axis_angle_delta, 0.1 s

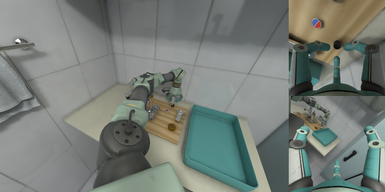R 301 -285 405, 34 94 -7, 94 -33 7, 142, tips 0 -82 147, 71 41 147, -71 41 147. L 459 643 51, 0 0 -100, -35 94 0, 38, tips 0 27 133, 24 -13 133, -23 -13 133. Base. Head 72 35. Camera 44 92 577, 25 77 -58, 95 -31 0

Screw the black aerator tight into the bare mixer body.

right position: 0.0 0.0 0.0; rotation: -0.80 -0.60 -0.02 0.2
left position: 0.1 0.1 -1.9; gripper: 3.8; thumb: 0.0 0.0 0.0; index: 0.0 0.0 0.0; middle: 0.0 0.0 0.0
base: 0.0 0.0 0.0
